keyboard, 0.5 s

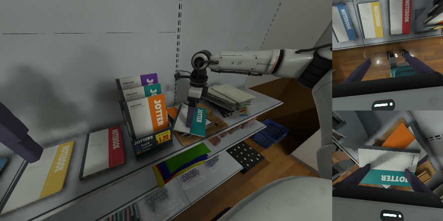R 127 348 429, 0 100 1, 36 0 93, 128. L -270 154 68, 0 100 0, 88 0 47, 128. Base. Head -28 36. Camera 417, 0 59 81, 100 0 0

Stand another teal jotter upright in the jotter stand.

R> d9 s21 e32
